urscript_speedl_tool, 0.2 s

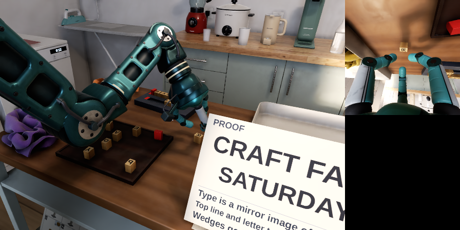R 78 337 594, 33 90 29, -44 -12 89, 32, tips 0 -24 152, 21 12 152, -21 12 152. Base. Camera 406, 1 47 88, 100 -2 0

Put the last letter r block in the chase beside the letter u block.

speedl(in_tool([-0.007, 0.009, 0.082, 0.04, -0.01, 0.08]), a=5)
rq_move(201)
set_thumb([0.000, 0.000, 0.000])
set_index([0.000, 0.000, 0.000])
set_middle([0.000, 0.000, 0.000])
set_base([0.000, 0.000, 0.00])
